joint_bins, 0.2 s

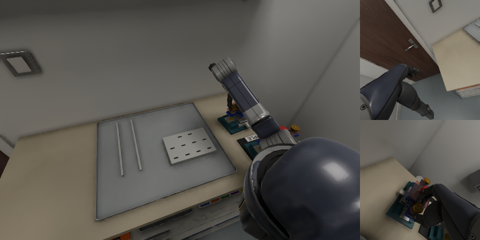R joints 67 62 -56 78 12 -110 78, 440 -577 127, -1 0 -100, -15 -99 1, 24, tips 15 27 124, 24 66 125, 6 67 125, -10 41 57, -22 41 52. L joints 94 90 -43 97 93 -99 4, 369 451 346, 0 0 -100, -100 0 0, 96, tips 15 12 123, 21 -106 124, 4 -106 125, -13 -107 122, -28 -104 102. Torso joints 596. Base. Head -34 44. Camera 102 -46 601, 59 -41 -70, -57 -83 0

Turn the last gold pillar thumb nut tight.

157 121 120 153 152 168 64 77 128 126 128 128 130 128 128 129 128 128 128 128 128 128 128 128 128 128 128 128 128 128 255 128 128 128 128 128 128 128 128 128 128 128 128 128 128 128 128 128 128 128 128 128
